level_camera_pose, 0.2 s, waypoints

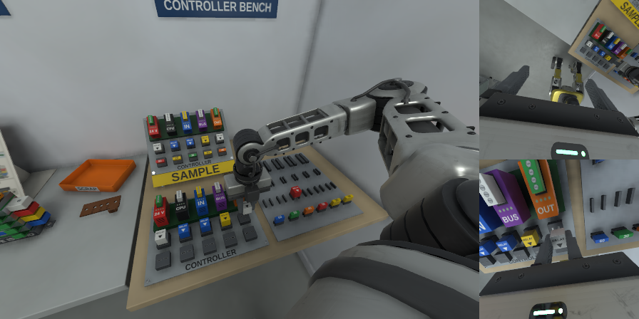R 20 412 300, 0 100 0, 95 0 30, 25. L -331 4 76, 0 100 0, 81 0 58, 110. Base. Head -36 38. Camera 476, 0 62 78, 100 0 0
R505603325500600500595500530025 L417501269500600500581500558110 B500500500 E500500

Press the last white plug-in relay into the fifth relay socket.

R503606324500600500595500530000
